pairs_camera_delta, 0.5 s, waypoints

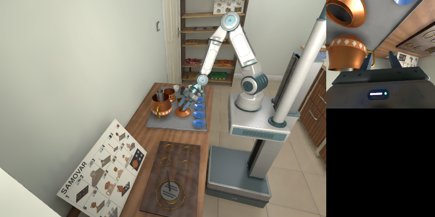R 131 -13 1111, -54 79 30, 37 54 -75, 48. Camera 827, -8 -79 -61

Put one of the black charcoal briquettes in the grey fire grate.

position x=+38 y=-112 z=+172 rotation rx=+1.9 ry=+14.3 rz=+10.7
